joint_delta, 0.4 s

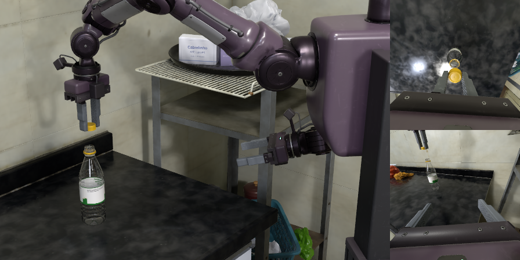R joints 74 8 -129 102 31 -21 70, 341 244 154, 25 93 -26, 97 -26 -1, 104. L joints 10 127 -42 91 -60 35 130, 286 647 275, -1 0 -100, 73 -69 0, 30. Torso joints 782. Camera -1259 528 850, 93 -9 -36, -9 -100 0

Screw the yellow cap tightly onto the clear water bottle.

R499498501498498500501500 L494497502492501501496470
